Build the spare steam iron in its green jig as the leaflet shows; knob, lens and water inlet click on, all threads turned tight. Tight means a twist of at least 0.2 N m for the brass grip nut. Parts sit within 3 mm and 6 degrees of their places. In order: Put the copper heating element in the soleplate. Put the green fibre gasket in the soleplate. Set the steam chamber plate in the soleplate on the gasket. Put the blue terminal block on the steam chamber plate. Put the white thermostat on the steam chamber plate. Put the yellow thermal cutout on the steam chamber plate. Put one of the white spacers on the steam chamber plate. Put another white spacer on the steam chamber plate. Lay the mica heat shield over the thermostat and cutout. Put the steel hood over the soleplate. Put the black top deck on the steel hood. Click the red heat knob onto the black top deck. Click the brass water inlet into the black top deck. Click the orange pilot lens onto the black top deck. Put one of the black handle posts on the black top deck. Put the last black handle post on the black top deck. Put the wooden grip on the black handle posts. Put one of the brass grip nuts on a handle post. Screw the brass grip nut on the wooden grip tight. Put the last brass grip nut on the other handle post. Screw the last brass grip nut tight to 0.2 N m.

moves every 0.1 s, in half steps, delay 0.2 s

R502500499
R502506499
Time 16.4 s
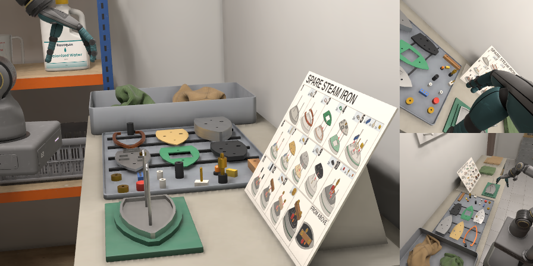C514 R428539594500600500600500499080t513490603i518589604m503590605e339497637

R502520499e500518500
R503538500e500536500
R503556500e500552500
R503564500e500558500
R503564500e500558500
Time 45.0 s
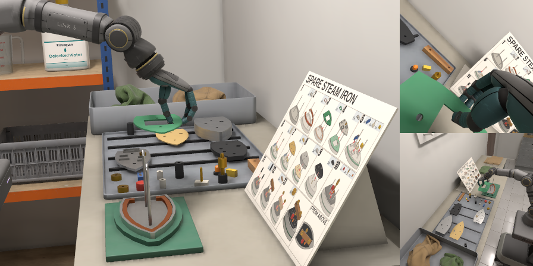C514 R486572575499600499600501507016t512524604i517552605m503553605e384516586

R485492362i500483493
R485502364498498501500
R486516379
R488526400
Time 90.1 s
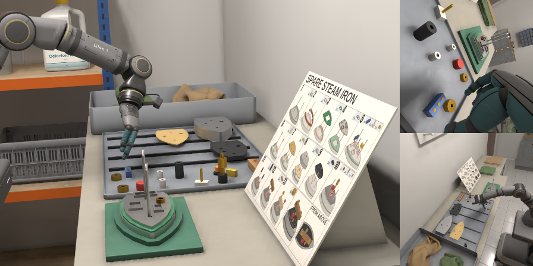C514 R450600618466594494519500402036t513506605i513573605m505537563e392524617

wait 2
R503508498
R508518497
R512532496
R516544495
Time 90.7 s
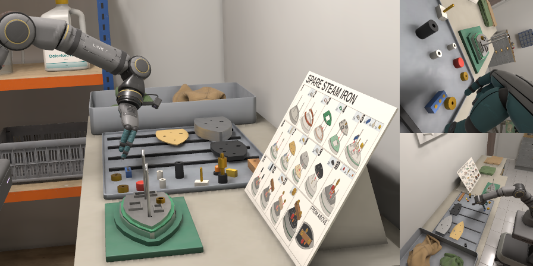C514 R450601618466594493519500402036t513506605i513573605m505537563e392525618

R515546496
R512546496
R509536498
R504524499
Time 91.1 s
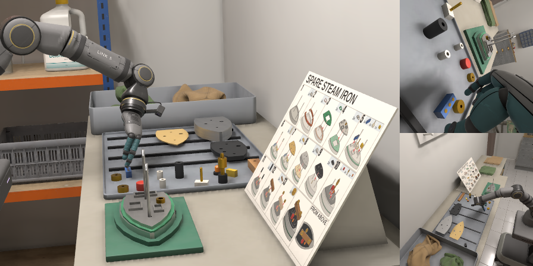C514 R452607618466594493519500402036t513506605i513573605m505537563e396529619

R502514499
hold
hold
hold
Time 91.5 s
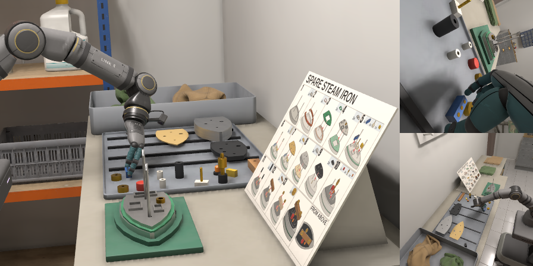C514 R453611617466594493519500402036t513506605i513573605m505537563e397530619

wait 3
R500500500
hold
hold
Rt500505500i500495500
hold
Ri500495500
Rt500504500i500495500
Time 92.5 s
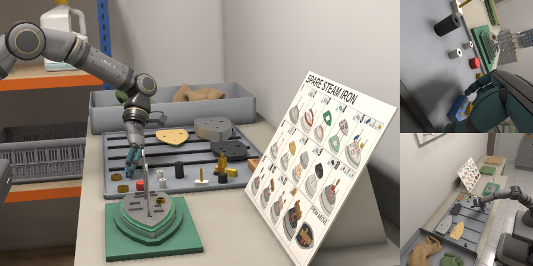C514 R453611618466594493519500402033t513508605i513570605m505537563e397530619

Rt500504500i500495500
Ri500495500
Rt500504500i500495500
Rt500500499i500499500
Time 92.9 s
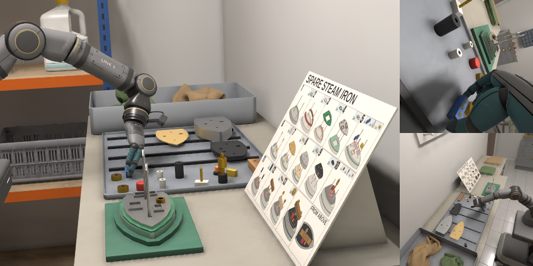C514 R453611618466594493519500402026t513512605i513565605m505537563e397530619

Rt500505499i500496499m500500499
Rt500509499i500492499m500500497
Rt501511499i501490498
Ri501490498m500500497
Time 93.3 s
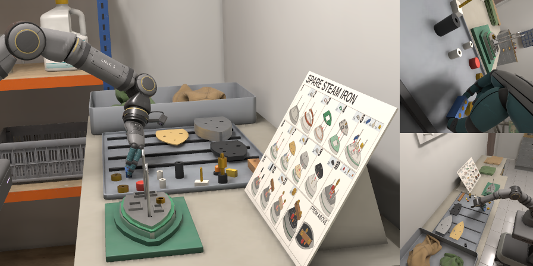C514 R453611618466594493519500402024t513513604i513563605m505537562e397530619

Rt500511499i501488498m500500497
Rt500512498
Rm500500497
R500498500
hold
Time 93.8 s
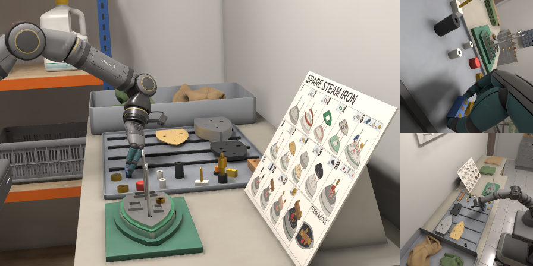C514 R453611618466594493519500402022t513514605i512562605m505537558e397530619

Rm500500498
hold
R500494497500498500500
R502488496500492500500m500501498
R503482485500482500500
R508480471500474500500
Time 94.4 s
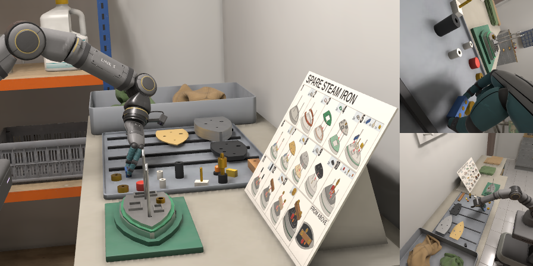C514 R453611618466594493519500402022t513515604i512562605m505537554e397530619

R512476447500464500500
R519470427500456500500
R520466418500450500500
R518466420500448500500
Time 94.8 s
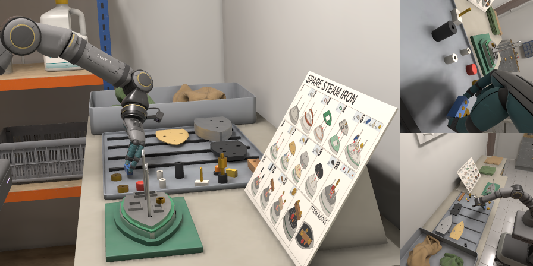C514 R454608613468594488534500406023t513515604i512562605m505538553e393525616

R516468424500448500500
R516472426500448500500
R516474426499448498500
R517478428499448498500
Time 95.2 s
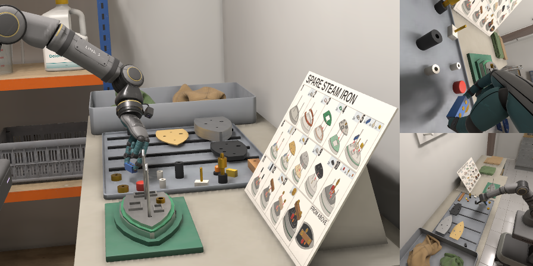C514 R457603601471594481556500417023t513515604i512562605m505538553e388519611

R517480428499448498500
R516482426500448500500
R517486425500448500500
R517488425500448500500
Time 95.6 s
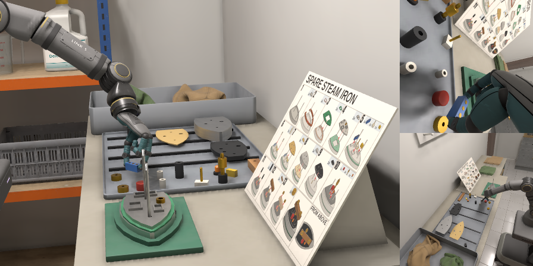C514 R461599588479594473579499439023t513515604i512562605m505538553e381513605

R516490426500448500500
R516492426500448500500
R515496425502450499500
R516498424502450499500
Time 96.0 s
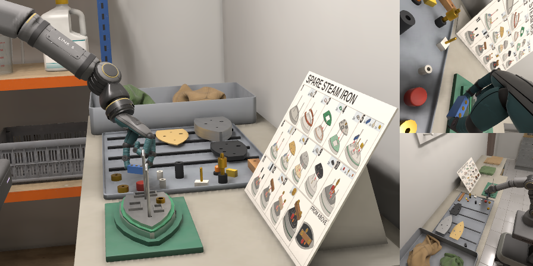C514 R463598576488594468593500464023t513515604i512562605m505538553e377511599

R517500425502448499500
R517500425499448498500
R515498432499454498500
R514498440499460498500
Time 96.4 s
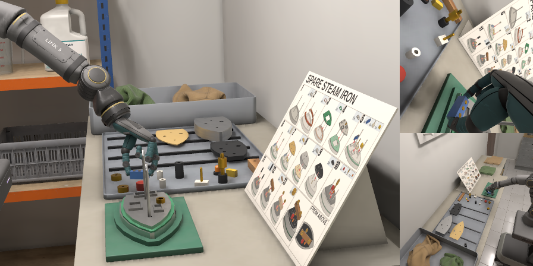C514 R466598566495594467599500487023t513515604i512562605m505538553e376511594

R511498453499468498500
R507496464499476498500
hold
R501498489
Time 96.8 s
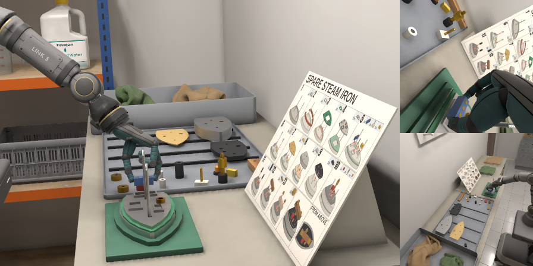C514 R468598557504594466599500510023t513515604i512562605m505538553e375512582

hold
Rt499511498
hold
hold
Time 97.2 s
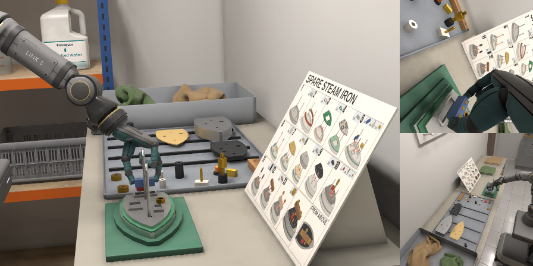C514 R469597554506594466599499516023t513515604i512562605m505538553e374513578

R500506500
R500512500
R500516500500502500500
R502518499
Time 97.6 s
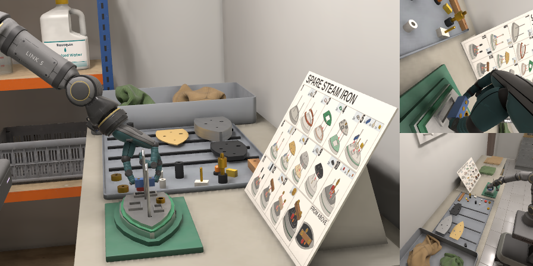C514 R469598554506594466599499516023t511515604i512562605m505538553e375513578

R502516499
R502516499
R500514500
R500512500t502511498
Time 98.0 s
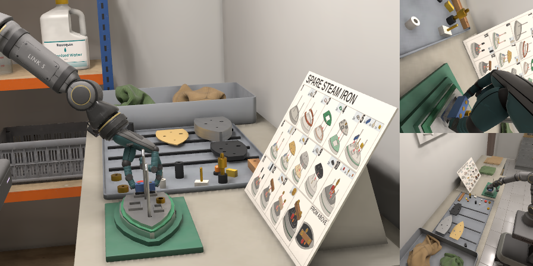C514 R469600554506594466599499516023t511515604i512562605m505538553e376514578

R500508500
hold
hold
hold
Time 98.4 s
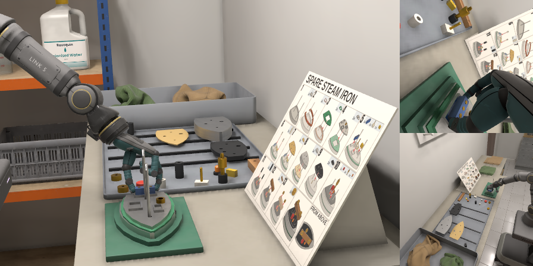C514 R469602554506594466599499515023t512515604i512562605m505538553e377514578

Rt500508499i501491498
Rt500503500i500497500
Rt500499500i500501500
Rt500499500i500501500
Rt500498500i500502500
Rt500498500i500502500
Rt500497500i500504500
Rt500498500m500499503
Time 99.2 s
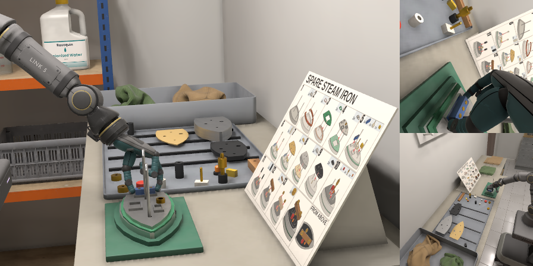C514 R469602554506594466599499516026t512512604i512564605m505538553e377514578

Rm500500505
Rt501500500m500500505
Ri501500500m500500505
Rm500499504
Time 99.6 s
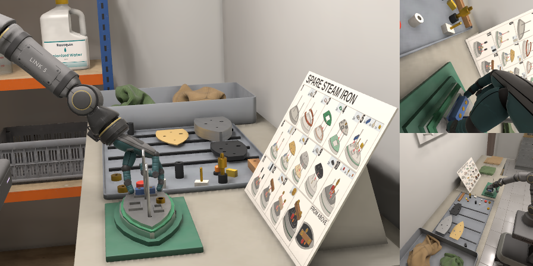C514 R469602554506594466599499516030t512510604i512568605m505537557e377514578

Rm500499504
hold
hold
R501486502t500502500i500499500
R504474505503502500500t500506500i500495500m500500499
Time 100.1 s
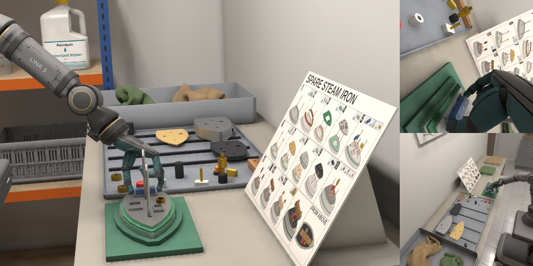C514 R469602554506594466599499516029t513510604i513568605m505536562e377514578

R513468513510506500500t500502500i500498500m500501500
R525474526518512501500t500503500i500497500
R546484548528516501500t500501500i499500500m500500501
R566492570534520501500
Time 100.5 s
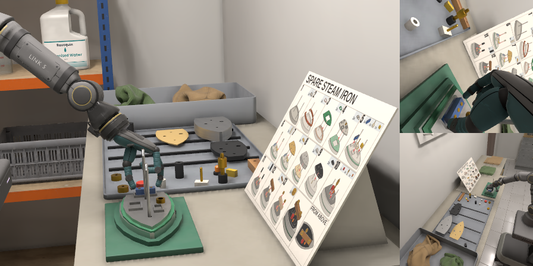C514 R470599555506595468599499514025t513513604i513565606m505537562e376514578

R576498583538522500500
R579504588540522499500
R577508585541524501500i501500500e556538500
R574508584541524501500
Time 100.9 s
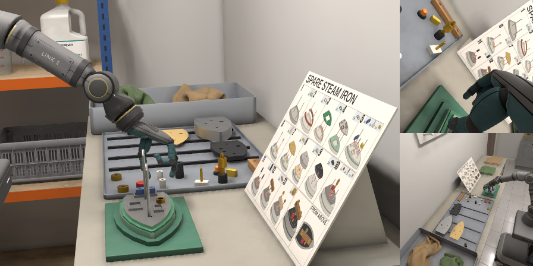C514 R479598566502599486600498503024t513514604i512565606m505537563e383518578

R567508575537522499500
R558508564533518500500
R544506549524514499500
R533504535519510498500
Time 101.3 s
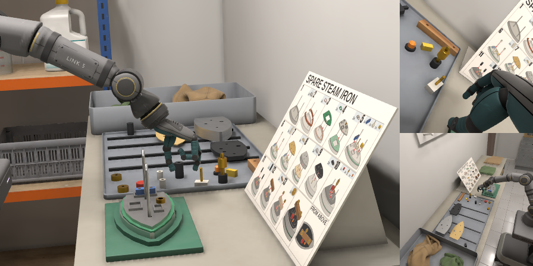C514 R491599580502600507599499490024t513514604i513564606m505537563e392524579

R519502521512506499500
hold
hold
hold
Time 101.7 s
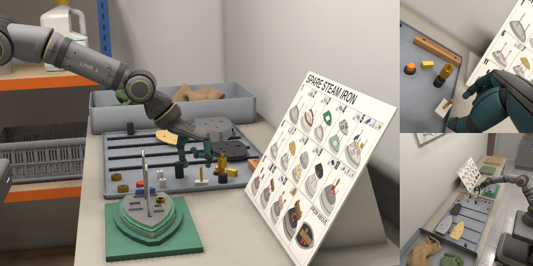C514 R496600585503599516599500484024t513514604i513564606m505537563e394527579

hold
R500502500500494500500
R503504500500486500500
R503508500500476500500
R506512501500468500500
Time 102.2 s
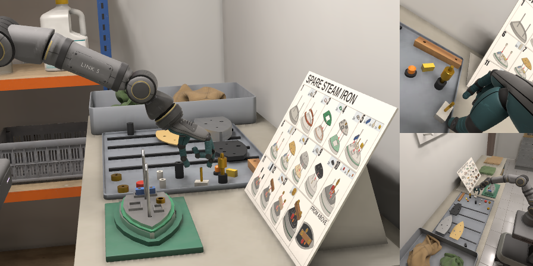C514 R496600586502598517599500487024t513514604i513564606m505537563e395528578

R506514501500462500500
R506514501500458500500
R506514501500458500500
R504514499500458500500
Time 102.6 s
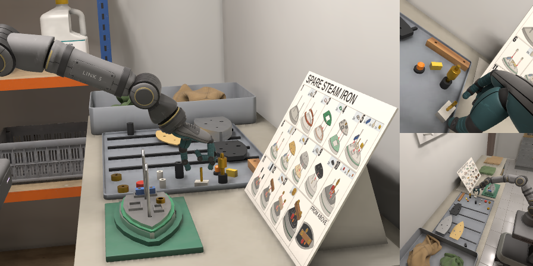C514 R497602586499598517600500505024t513514604i513564606m505537563e396533572

R504518499500458500500
R504522499502460499500
R506528501502470499500
R503532500
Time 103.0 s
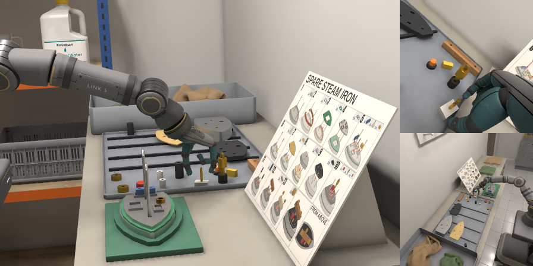C514 R497605586495598517596500528024t513514604i513564606m505537563e399541568

R501530502
R500522500
R497512500
R493506501
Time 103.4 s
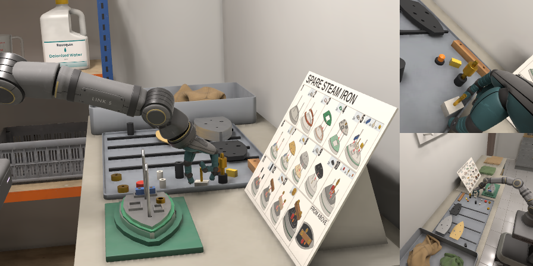C514 R498609586494598517594500535024t513514604i513564606m505537563e401546567

R487502500
R482500499t500499500
R480500500
R478500502
